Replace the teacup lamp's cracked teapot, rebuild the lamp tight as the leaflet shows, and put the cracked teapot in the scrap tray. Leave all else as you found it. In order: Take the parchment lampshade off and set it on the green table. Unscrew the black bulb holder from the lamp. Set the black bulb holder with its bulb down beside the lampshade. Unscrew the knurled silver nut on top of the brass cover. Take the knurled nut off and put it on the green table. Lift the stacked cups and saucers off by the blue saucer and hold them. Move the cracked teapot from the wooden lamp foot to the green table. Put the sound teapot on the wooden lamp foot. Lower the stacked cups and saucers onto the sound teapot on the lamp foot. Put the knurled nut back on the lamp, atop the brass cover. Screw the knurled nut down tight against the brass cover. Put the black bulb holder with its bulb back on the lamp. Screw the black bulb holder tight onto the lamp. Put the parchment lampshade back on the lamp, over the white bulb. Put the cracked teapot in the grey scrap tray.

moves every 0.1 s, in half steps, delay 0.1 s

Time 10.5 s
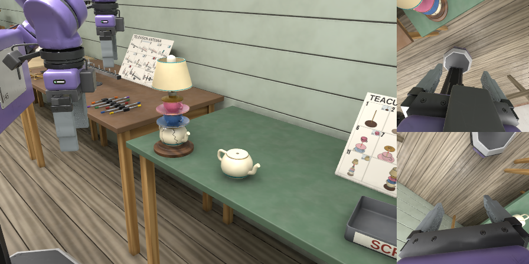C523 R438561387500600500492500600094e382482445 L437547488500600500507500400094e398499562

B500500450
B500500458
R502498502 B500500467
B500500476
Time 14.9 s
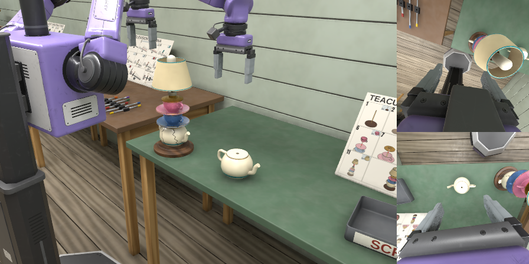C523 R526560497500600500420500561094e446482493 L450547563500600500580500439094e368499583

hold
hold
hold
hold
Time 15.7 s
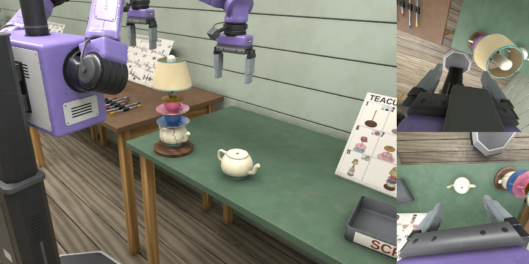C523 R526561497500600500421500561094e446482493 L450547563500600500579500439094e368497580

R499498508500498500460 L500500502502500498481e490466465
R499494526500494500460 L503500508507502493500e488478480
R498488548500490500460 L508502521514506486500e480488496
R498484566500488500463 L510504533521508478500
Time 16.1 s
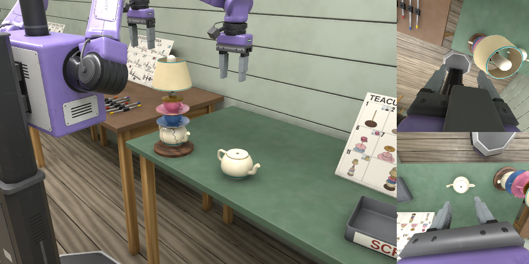C523 R526560501500600500419500558042e445483494 L450547564504600504579500438075e365492576

R499482574500486500500 L513504540525510475500
R499482576500486500500 L515504542528510471500
R499482576500486500500 L517504542528512469500
R499482576500484500500e512504503 L517504542528514467500
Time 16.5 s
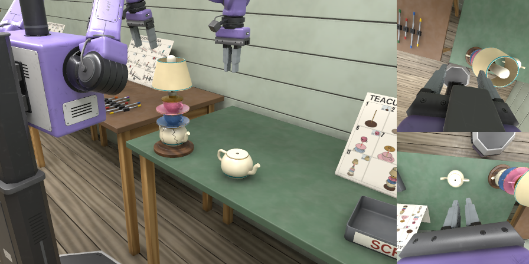C523 R526556514500600500414500551016e446484496 L453548572521596519574497433075e359491578

R499482578502484500500e518502498 L517502540528516467500
R499482578502484500500 L518502538528516467500
R497482576502486500500 L516504536526518469500
R497482576500486500500 L516504536524518469500
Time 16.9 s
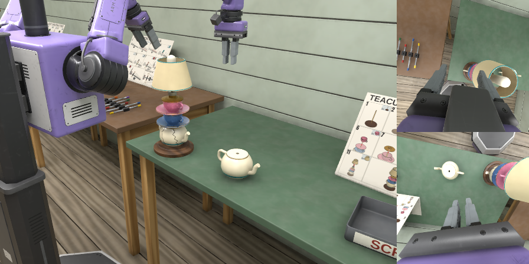C523 R526553528500600500409500542016e449485497 L456549579542585531566495425075e352492581

R495482578500484498500 L516506534522520468500
R491482577500482498500e521510511 L515506528520524468500
R487482577500482498500e519508506 L513508524520526468500
R479482572500480496500 L512508520518528470500e461522526
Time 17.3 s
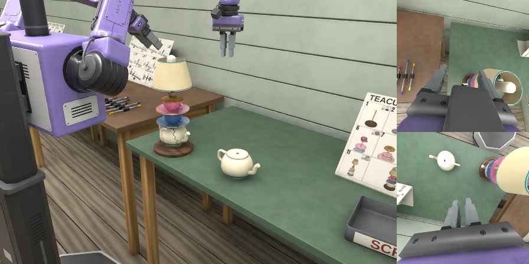C523 R525550542501600499405501532016e453487499 L459550585563570534553493416075e345495586

R470486567499480494500e497504510 L513510514515530472500e461524524
R457488559499478492500e488498501 L511510507511534473500e462532528
R446490548499478490500e480488486 L508512501509536475500
R436494533500478486500e467478474 L504514496509538479500
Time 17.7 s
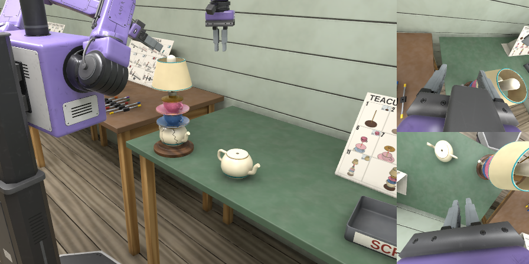C523 R518548554506600499402506519016e451487500 L462552586579555525534493406075e338501591

R430498516498480486500e458472463 L503516490506540483500
R425500501498480484500e455468454 L502516484506542485500
R427502491498482486500e456468446 L501518478503544488500
R427506485500484486500e458472443 L500520470503544494500
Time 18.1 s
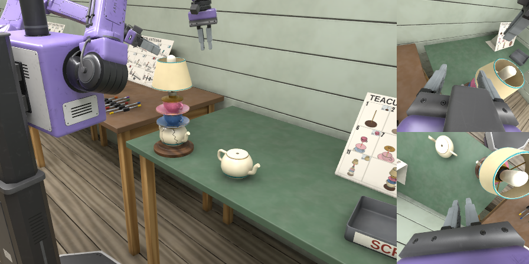C523 R503548555517599499402517506016e443482492 L462556583589546501504494400075e334508596

R434514480495488491500e506472432 L501516472502538496500e522428448
R448512484495490493500e596478407 L502508480502528496500e539404426
R467500492501492492500e628488408 L502504486502520498500e538418430
R480492498507492493500e593498432 L500508486502518502500
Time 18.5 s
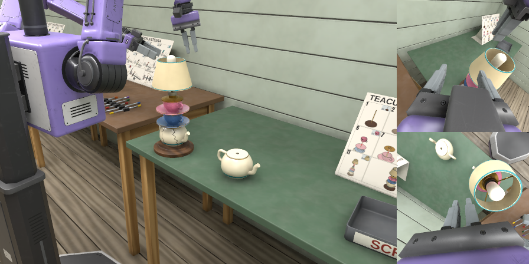C523 R494549553523597499403523500016e453477477 L462558579588545486487496401075e338495586

R480496498505494493500e532500466 L498510486502516502500
R470500498501494494500e500496482 L493508487502518502500
R460502495499494492500e506498481 L490510481504526502500
R459502491499492492500e519500476 L492516469505536505500
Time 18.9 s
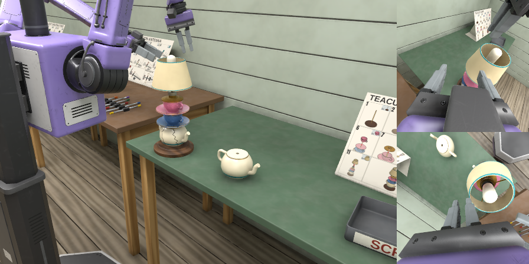C523 R489549552526596501404527497016e457477472 L461559577586546477476497403075e343490580

R473504491e518502480 L493522459507542509500
R489502495500496498500e511502491 L493522457509542511500
L489520458509542511500
L486520462509538511500
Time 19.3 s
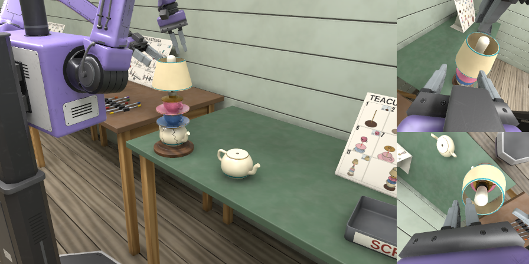C523 R486549551529596502404529494016e460477469 L460563570575552459452500412075e350488576

L487516470507532509500
L493512477505524507500
L497506488
hold
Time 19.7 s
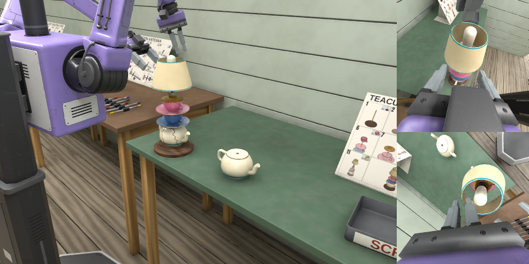C523 R486549551529596502404529494016e460477469 L458565565565557450438500421075e355488575

hold
L498500500
hold
R502502500
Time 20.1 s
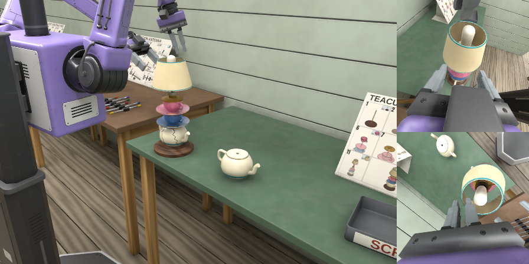C523 R486549551529596502404529494016e460477469 L458565565564557449438500421075e355488575

R506512501e516506500
R512526499e536512502
R516546500e556520503
R520556500e554522506
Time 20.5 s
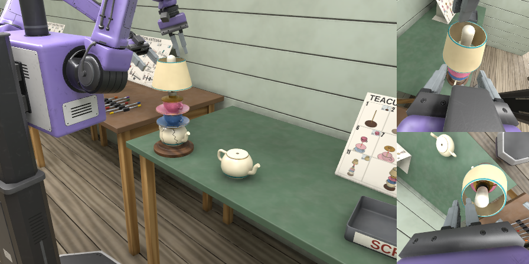C523 R488555551529596502404529494016e465479470 L458565565565557449438500421075e355488575

R520556500e537518510
R514544502e521512511
R506526501
R502510500
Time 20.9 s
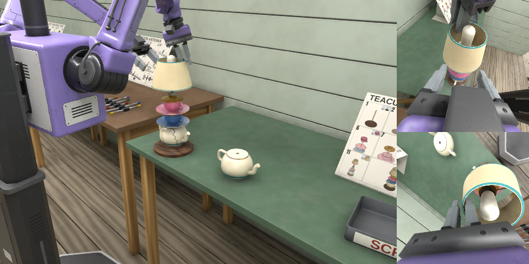C523 R490562552529596502404529494016e470482471 L458565565564557449438500421075e355488575

hold
hold
hold
R500500500500500500483
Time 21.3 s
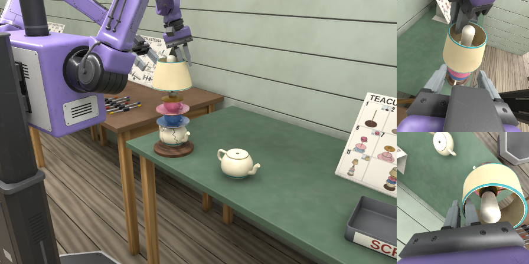C523 R491562552529596502404529494016e470482471 L458565565564557449438500421075e355488575

hold
hold
hold
hold
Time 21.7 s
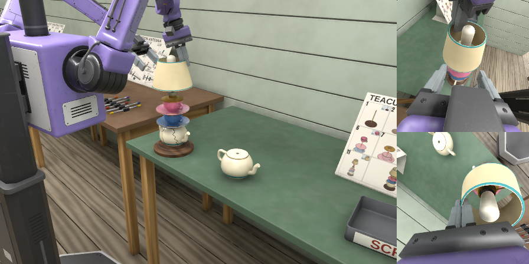C523 R490562552528596502404528494005e471482471 L458565565565557449438500421075e355488575

hold
R502500498
R502488498
R502472498
R502444500
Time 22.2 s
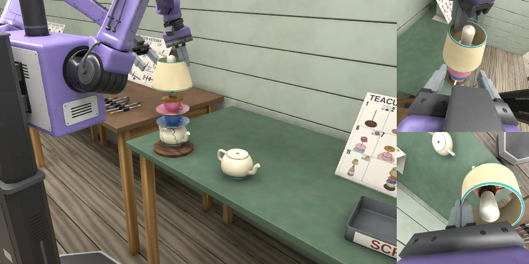C523 R490561552528596502404528494005e470482471 L458565565565557449438500421075e355488575

R502422500e498496482
R502404500e516504480
R502396500e532512482
R500396500e534516488
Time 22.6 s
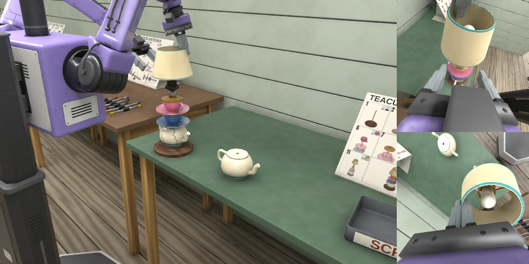C523 R490547552529596502404529493005e472482467 L458565565565557449438500421075e355488575

R500404500e527514495
R500424500e522512501
R500446500e518510504
R500470500e512508503
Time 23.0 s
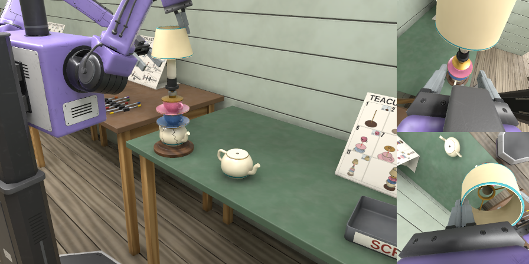C523 R490531552529596502404529494005e477484467 L458565565565557449438500421075e355488575

hold
hold
hold
hold
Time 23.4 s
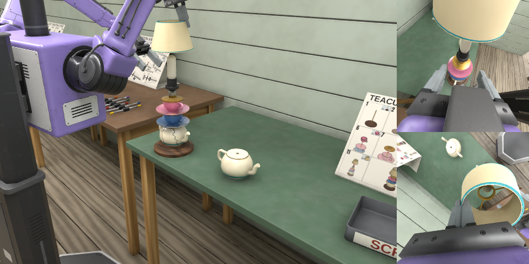C523 R490528552529596502404529494005e477485467 L458565565564557449438500421075e355488575

R516502500500510500500
R538504502500520500500
R572508506500534500500
R595512511500546500500 L502502498
R611522511500554500500 L513510491
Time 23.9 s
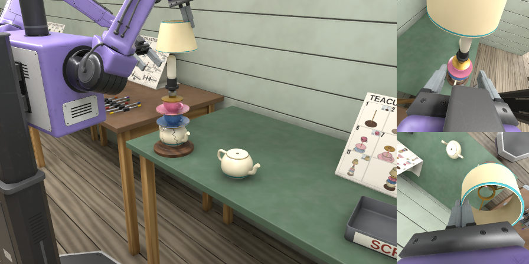C523 R501530552528596496405528511005e477486472 L458565565565557449438500421075e355488575

R617532512500558498500e520528557 L526520481
R614550509500554498500 L542534469
R606568508500550498500 L557546456
R592584505502544498500 L564554449e570532506
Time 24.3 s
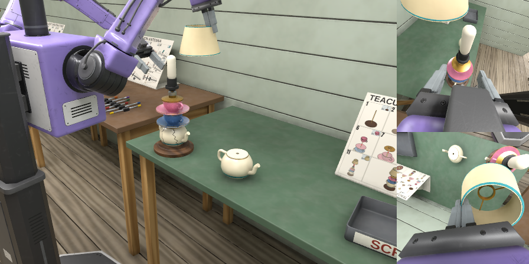C523 R519536554526596488413528539005e481491482 L463570561564557449438500422075e362491576

R580596503502540498500 L566554449e572534502
R568604502502536498500 L558548452
R560610501500530500500 L549542459
R550616502500526500500 L540534468
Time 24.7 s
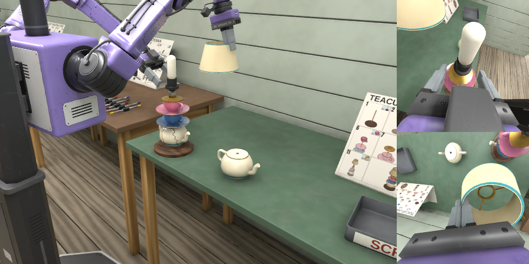C523 R533553555522596482425529560005e487500489 L474579552564558449438500422075e374497577

R542620503500520500500e531554526 L531526477
R530624502500514498500e530550520 L518516486
R518626500502508498500e528546515
R508628499e524544515
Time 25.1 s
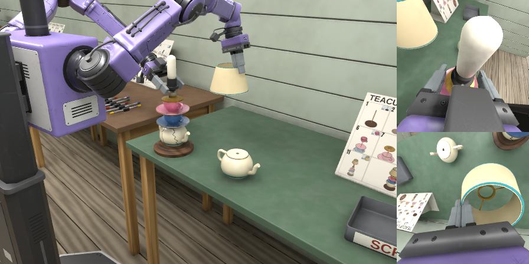C523 R541575555520596479433529568005e492509494 L480584548564557449438500421075e378500577

R500628500502502500500
R498628502
R498628502
R500628502
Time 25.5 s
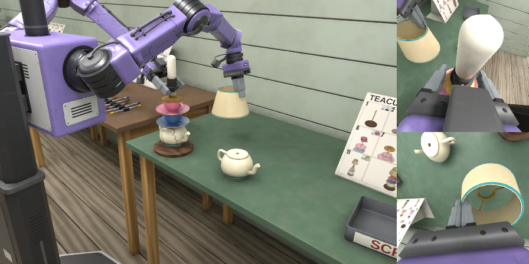C523 R542598555520596479434529570005e495518497 L479584548564557449438500421075e378500577

R498624500e514562522
R498608500e512560520
R498588500e508550515
R498564502e503536510
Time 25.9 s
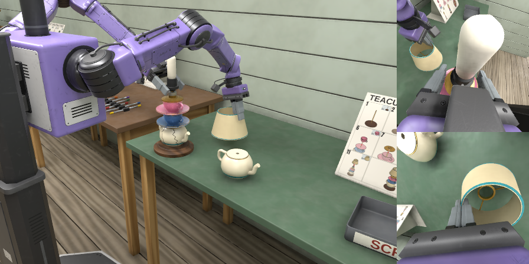C523 R542621555520596479434529570005e497528501 L480584548564557449438500421075e378500577

R496546500
R498526500
hold
hold
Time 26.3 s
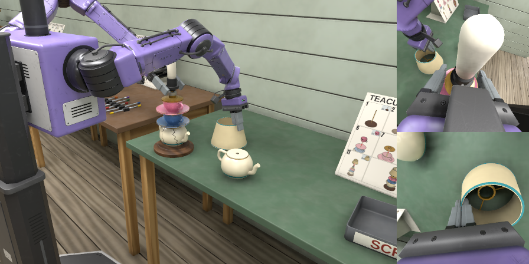C523 R541627555519596480434528570005e497531502 L479583548565557449438500421075e378500577

hold
hold
hold
R498506500498500498540 L500500500500500500465
R498506500498500498540
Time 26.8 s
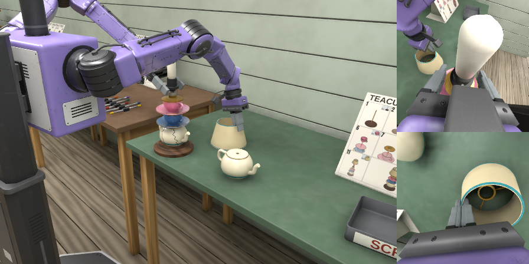C523 R541627555519596480434527570005e497532502 L479583548564557449438500421075e378500577

R500504500498500498529
hold
R498488502
R493472505
